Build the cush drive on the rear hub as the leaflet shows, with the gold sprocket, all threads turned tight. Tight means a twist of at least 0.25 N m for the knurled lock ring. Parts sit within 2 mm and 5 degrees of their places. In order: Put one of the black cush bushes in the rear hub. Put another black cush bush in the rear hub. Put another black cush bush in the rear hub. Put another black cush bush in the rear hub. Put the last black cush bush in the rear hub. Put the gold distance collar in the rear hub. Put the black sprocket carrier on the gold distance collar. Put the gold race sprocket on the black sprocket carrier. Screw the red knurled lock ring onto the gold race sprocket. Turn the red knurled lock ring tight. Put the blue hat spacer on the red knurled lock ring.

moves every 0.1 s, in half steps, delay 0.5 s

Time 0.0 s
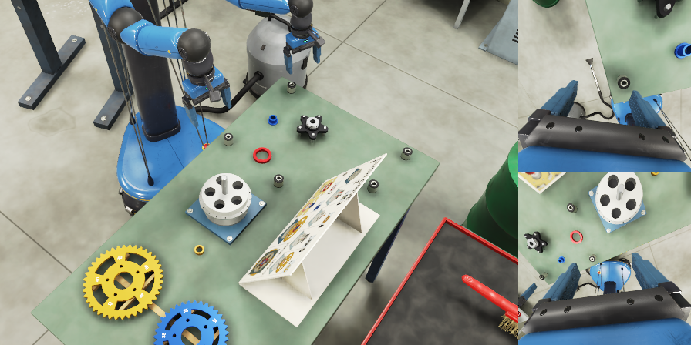C554 R473759486511599498418508443094e415730541 L544803578510599491410506458094e475758630

hold
B501500500
B504499500
R500500500 B508497500
B511496500
B515495500
B518494500
B522493500
B524493500
B527492500
B529491500
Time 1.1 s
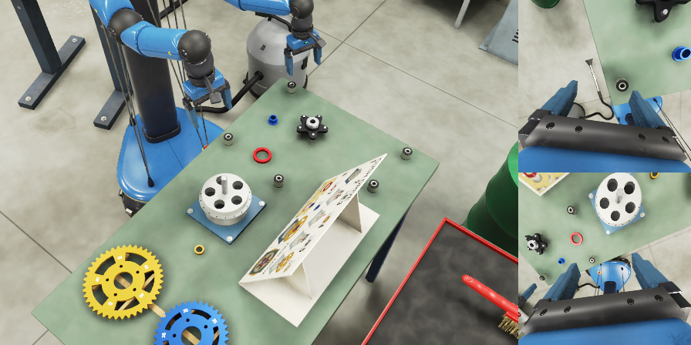C554 R473759483511599498418507443094e415730538 L545803575510599491410506458094e476758627

B531490500
B533490500
B534489500
B535489500
B535489500
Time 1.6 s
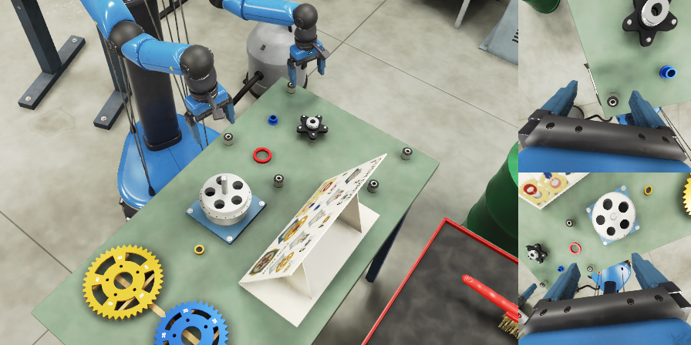C554 R475759470511599498418508443094e417730525 L547803562510599491410506458094e478758614

B535489500
B534489500
B533489500
B532490500
B531491500
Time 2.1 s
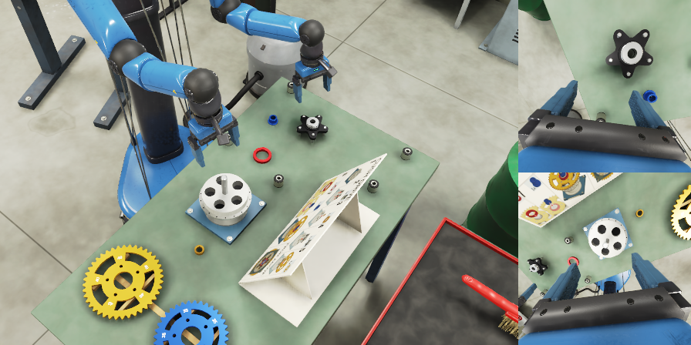C554 R478759451511599498418508443094e421730506 L550803543510599491410506458094e481758596

L499498502 B529491500
B526491500
B523493500
B520494500
B517495500
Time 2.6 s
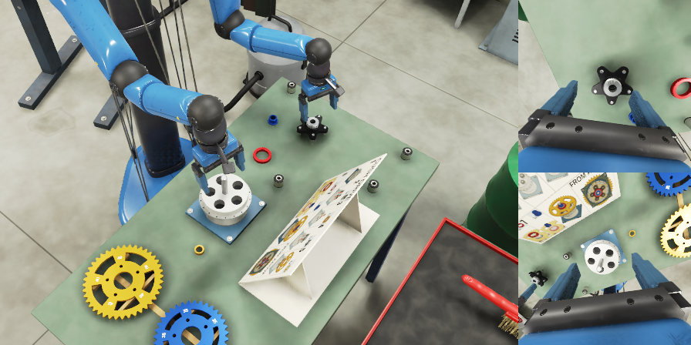C554 R482759432511599498418508443094e424730487 L553803524510599491410506458094e484758576

B513495500
B510497500
B506498500
hold
hold
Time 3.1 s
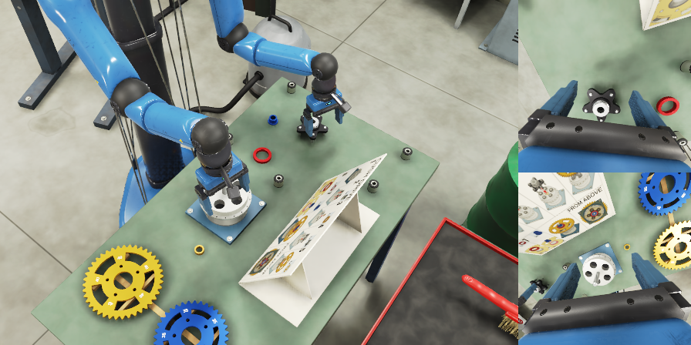C554 R484760417511599498418508443094e426730473 L556803509510599492410506458094e487758562

hold
L519498494496498498460
L543496480493496496460
L564494464487496495460
L578494451483498493500
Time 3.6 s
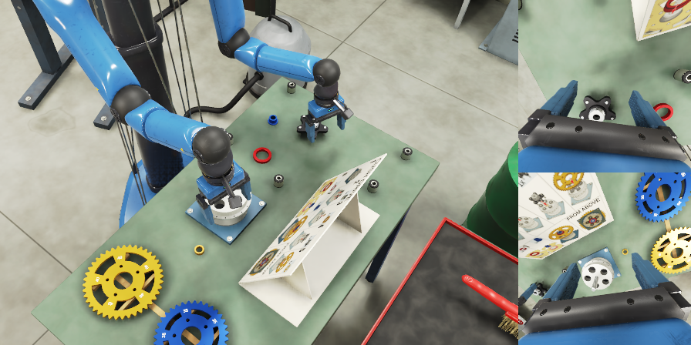C554 R485760413511599498418508443094e427730468 L556803504510599492410506458094e487758557

L578492442481500492500
L573492439482500491467
L564492435482500491500
L557494426481502492500
L549500422481502492500
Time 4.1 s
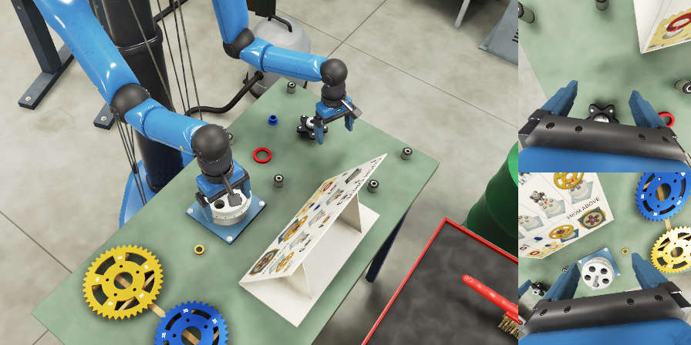C554 R484759413511599498418508443094e427730468 L564802501513598486411505456094e493757554

L539508423482502495500
L529516434484502496500
L519524447486500497500
L509530466489498499500
L503532486492498498500
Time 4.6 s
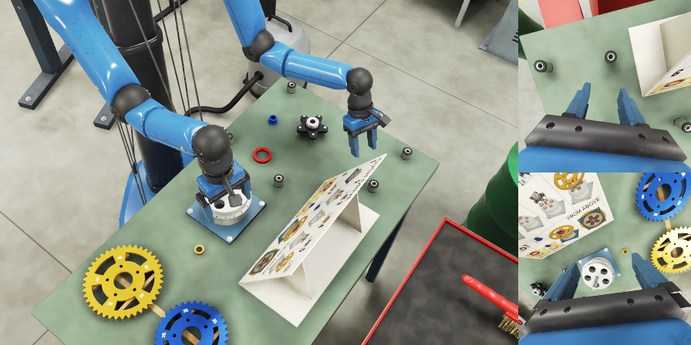C554 R485759413511599498418508443094e427730468 L584801483519594470411504455050e507752545

L500524496
L498514499
L498506499
hold
L500500500
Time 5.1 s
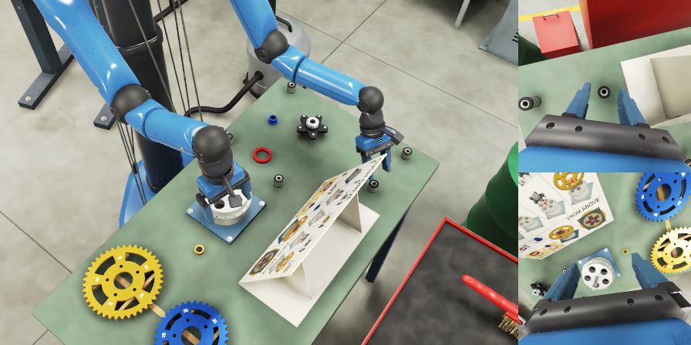C554 R485760413511599498418508443094e427730468 L591806467521588458411500455050e514747538

hold
hold
L501516498499500502500
L503532495
L503534495500498500500
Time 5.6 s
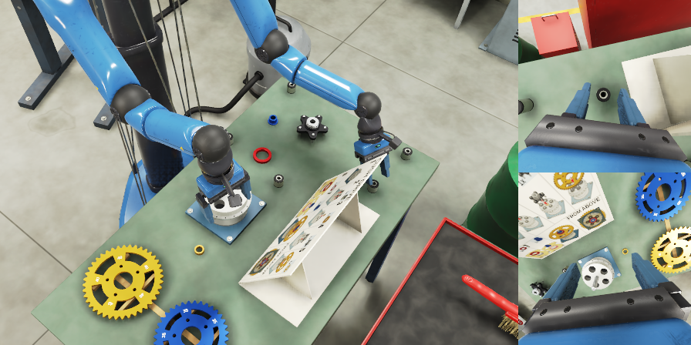C554 R485759413511599498418508443094e427730468 L591810466522587457411500455050e514747538

L499526497
L498514499500500500500
hold
hold
L501498503500500500460
L501500503500500500460
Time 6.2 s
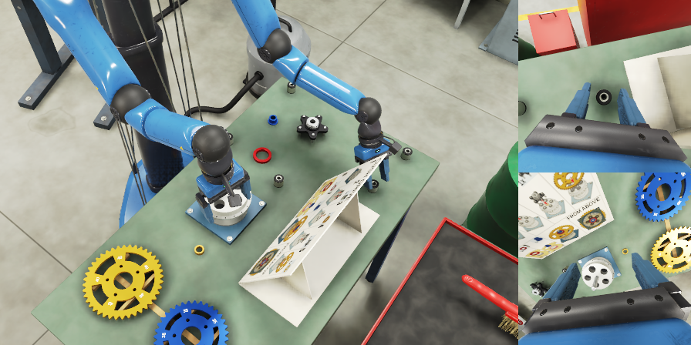C554 R485759413511599498418508443094e427730468 L592815466522587457411500454050e516745537

L500500500500500500460
hold
L500498500500500500460
L500498500500500500469
hold
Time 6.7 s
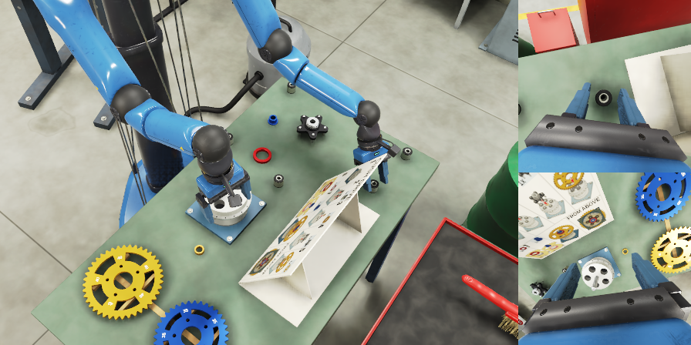C554 R485759413511599498418508443094e427730468 L592817465522587457411499454050e516745536

hold
hold
hold
L498484504
L496468507501502498500
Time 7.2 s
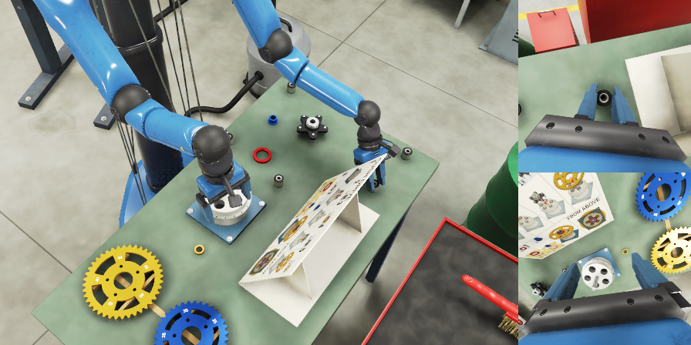C554 R485759413511599498418508443094e427730468 L592817465522588457411499454028e517745536

L488462518501506498500
L476462532500506500500
L462464546500506500500
L451464553501506498500
L447468553501508498500
L444472545502508501500
L444476533501508503500
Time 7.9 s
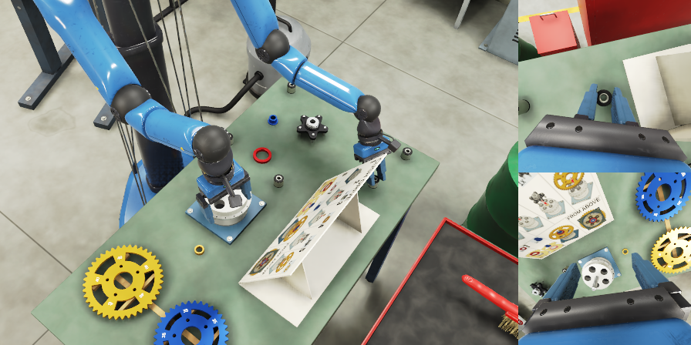C554 R485760413511599498418508443094e427730468 L591812467522588457410501456028e514747539

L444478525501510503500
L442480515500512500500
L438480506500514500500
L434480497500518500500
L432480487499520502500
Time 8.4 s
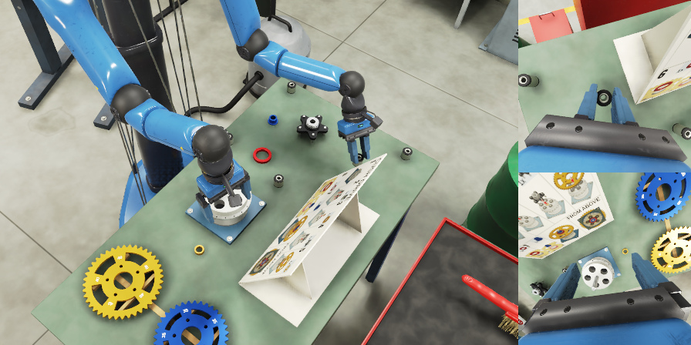C554 R485759413511599498418508443094e427730468 L578803480520588456408502462028e500755550

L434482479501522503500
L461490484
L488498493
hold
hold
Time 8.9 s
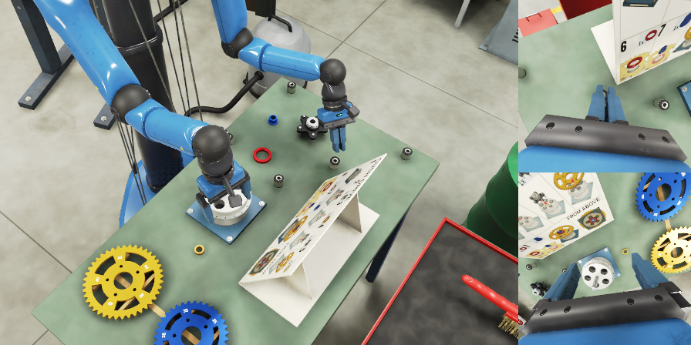C554 R485759413511599498418508443094e427730468 L562797484514588454404502473001e489758557

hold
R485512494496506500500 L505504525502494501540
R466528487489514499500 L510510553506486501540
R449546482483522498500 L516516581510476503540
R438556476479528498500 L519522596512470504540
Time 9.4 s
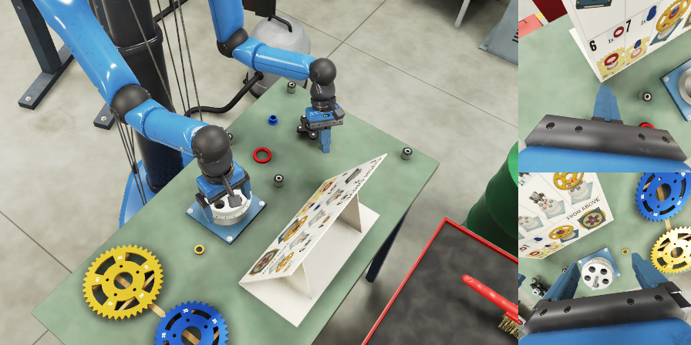C554 R485759413511599498418508443094e427730468 L553794480509588453402501483000e486758558

R431562472476530498500 L517534588510472503531
R429564471476530498500 L513544568509476505500
R427570470474528498500 L510552541507484504500
R428568469473526499500 L505552516506490501500
R441556475478520502500 L502536505
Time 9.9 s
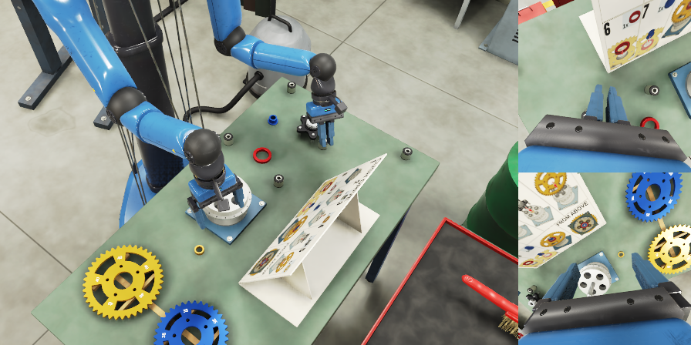C554 R478765410511599490413504451094e422736472 L555797491512590458404500473019e483759561

R457538484484514500500 L501514503
R477520492491508500500
L500500500
hold
hold
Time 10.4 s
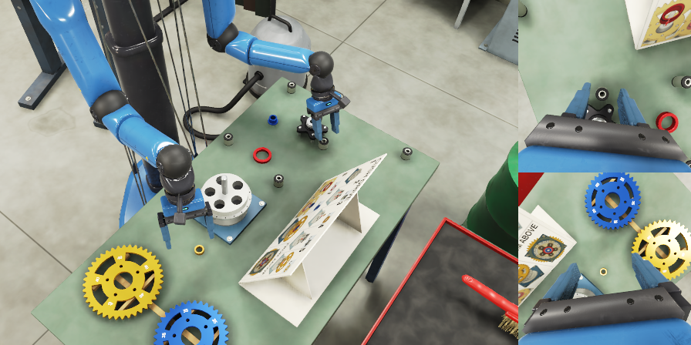C554 R459784402506593465403498476094e407749484 L558809506516593467411500455050e479759564

L500516500
L498532499499500502500
L498534499
L500524500
L500512500
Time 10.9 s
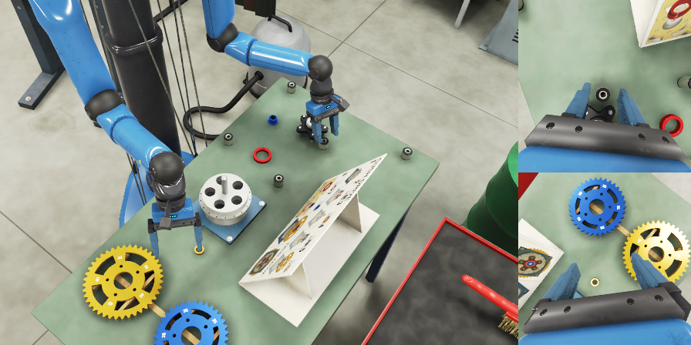C554 R453789400503591458402496483094e403751487 L558811507517593468411500455050e479759564

L500504500
hold
L500500500500500500460
L500498500500500500460
L499498502500500500460
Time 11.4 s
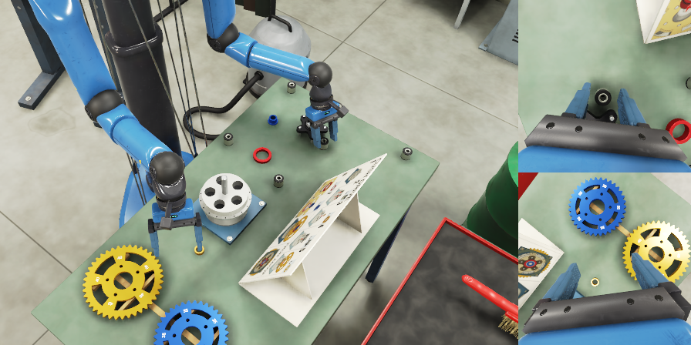C554 R453789400503591458402496483094e403751487 L558817506516593468411499455050e479759564

hold
L500500500500500500461
hold
L500500500
hold
hold
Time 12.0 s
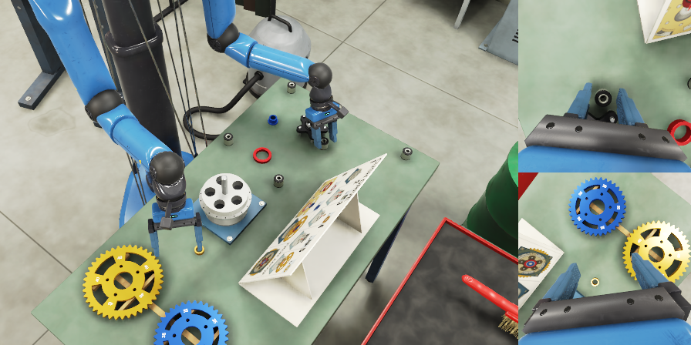C554 R453789400503591458402496483094e403751487 L558818506516593468411499455039e479759564

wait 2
L498480499500502500500
L496460495500504500500
L485450485501510498500
L473450474501514498500
L455450460500520500500
L441450448499526502500
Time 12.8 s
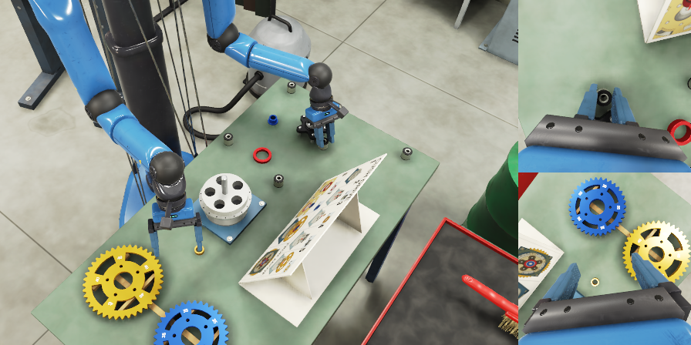C554 R453789400503591458402496483094e403751487 L558817506516593468411499455028e479759564

L429454437499532502500
L424458430500536500500
L421464426500536500500
L418468425499536502500
L418470425499536502500
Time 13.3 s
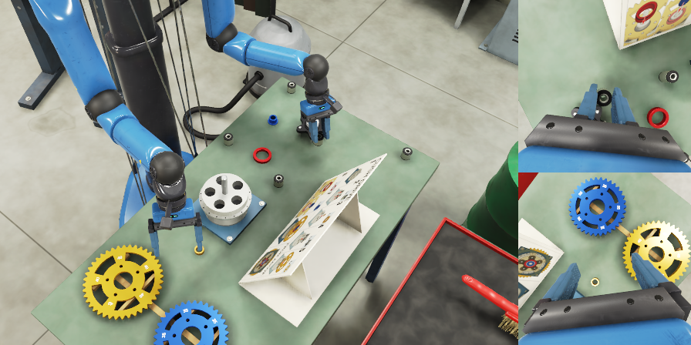C554 R453789400503591458402496483094e403751487 L550804499512593466406500467028e478759565

L417472426499536502500
L416474424499536502500
L416478424499534502500
L416480424499532502500
L416482424499532502500
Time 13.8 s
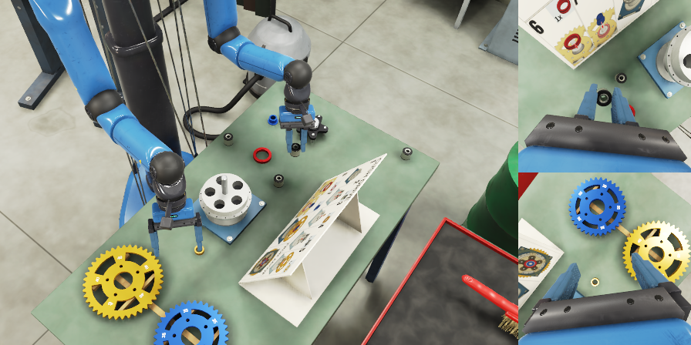C554 R453789400503591458402496483094e403751487 L529794480501594465400501499028e480759562

L416486424499530502500
L419490427499526502500
L431500438499520502500
L448512452499514502500
L469524472499508502500
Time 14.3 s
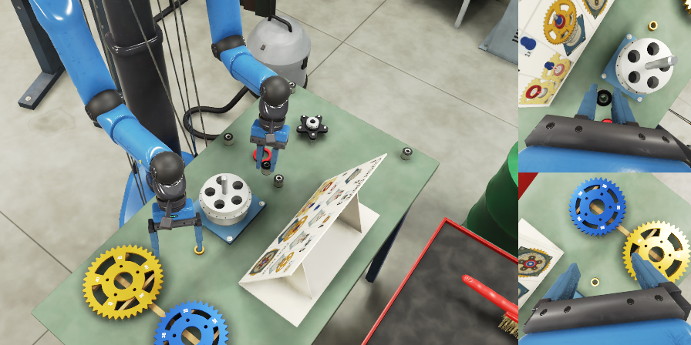C554 R453789400503591458402496483094e403751487 L506788460489594466405500530028e483758551

L486528488
L496524495
L498514499
hold
L500502500
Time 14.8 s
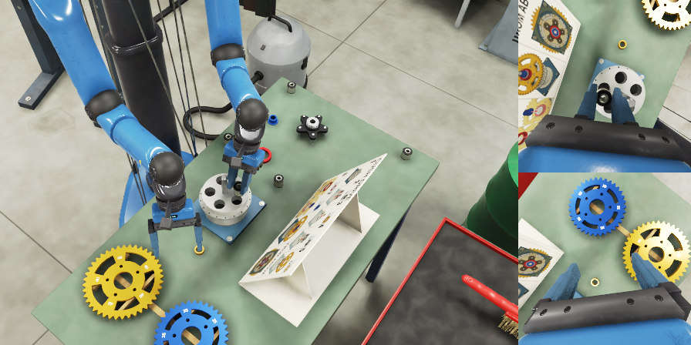C554 R453789400503591458402496483094e403751487 L488788443482593469412499548028e483754538

hold
hold
hold
L501502503
L501506503
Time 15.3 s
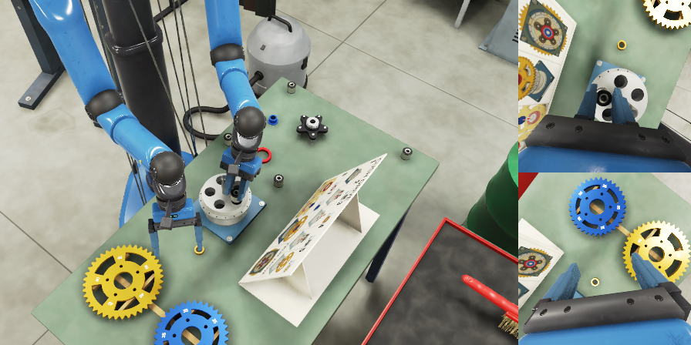C554 R453789400503591458402496483094e403751487 L487793442482593469413499549028e483754537

L500510500
L500512500
L500518500
L499522502
L500518500
L500514500
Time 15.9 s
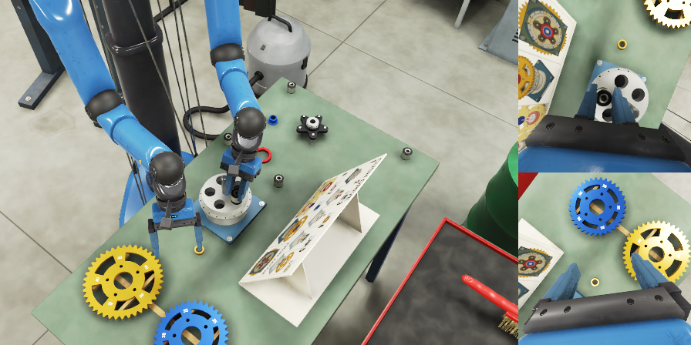C554 R453789400503591458402496483094e403751487 L487794443482593469413499549028e483754538

L500510500
L499506502
hold
hold
L500502500501500498510
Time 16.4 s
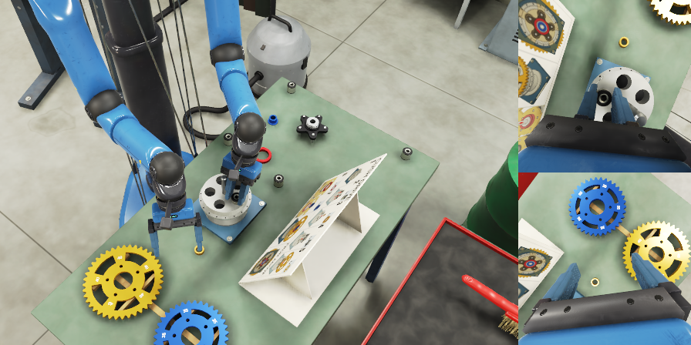C554 R453789400503591458402496483094e403751487 L487799442482593469413499549028e482755538

L500502500500500500507
L500502500500500500500
hold
hold
hold
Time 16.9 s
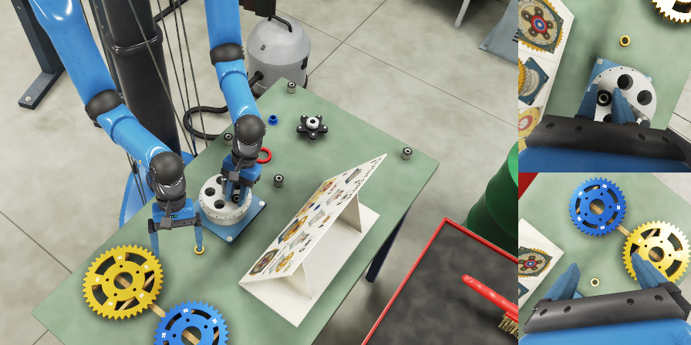C554 R453789400503591458402496483094e403751487 L487800442482593469413499549028e482755539

L499496502
L501480503
L504462502
L514458508498496499500
R504500502500498500460 L527464517498492499515
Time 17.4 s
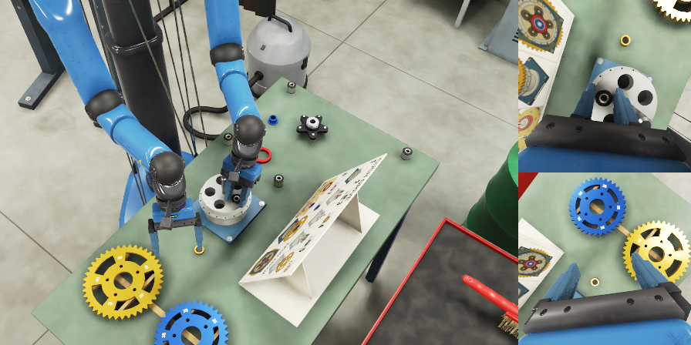C554 R453789400503591458402496483094e403751487 L487801442482593469413499549035e482755539

R518500512500494500460 L549472528498486499500
R540502528498488499460 L564478537498480499500
R562502545498482499500 L579484544497474501500
R580502558499478497470 L591490551497470501500
R586502564499474497500 L596494553498468499500
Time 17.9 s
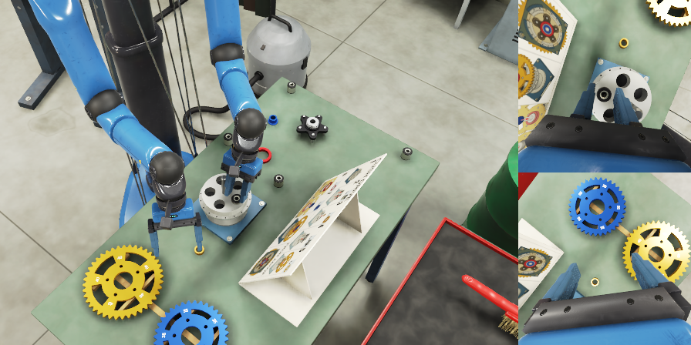C554 R453789400503591458402496483094e403751487 L489794443483593468412500548035e483755539

R586504568499474497500 L599500553498466499500
R583504569499474497500 L603502550498464499500
R580504572499474497500 L603506548498462499500
R578504575500474496500 L604506546498462499500
R577504577500474496500 L604508546498464499500
